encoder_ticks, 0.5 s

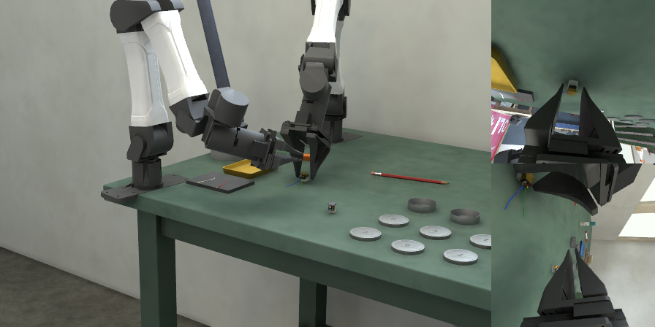R joints 6 -8 161 -38 44 65, 334 -123 89, 56 77 -29, 8 30 95, 9. L joints 55 12 119 20 81 -14, 267 -21 17, 16 -49 -86, 95 31 0, 32. Camera 1432 -1308 522, -70 66 -27, 69 73 0
2111,1960,3879,1613,2553,2789,9,2674,2179,3402,2273,2974,1885,32

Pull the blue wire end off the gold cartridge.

2111,1960,3879,1613,2553,2789,9,2674,2181,3401,2273,2974,1885,13
